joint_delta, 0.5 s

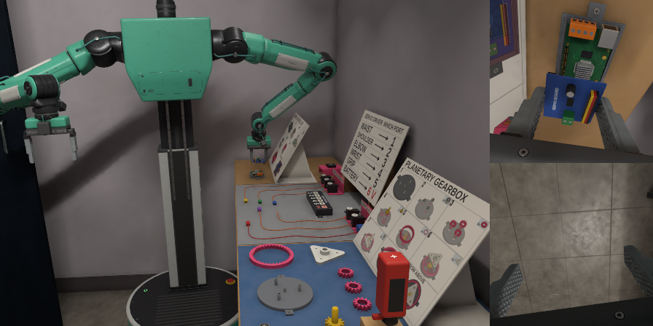R joints 30 62 -37 122 -112 99 -135, 455 -350 289, 0 0 -100, 0 100 0, 110. L joints -33 76 -83 124 -11 -50 -91, -166 381 77, -32 4 -95, -12 -99 0, 55. Torso joints 849. Base. Camera 1675 65 563, -96 13 -26, 14 99 -3

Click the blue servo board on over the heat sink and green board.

L524456506463537496468490
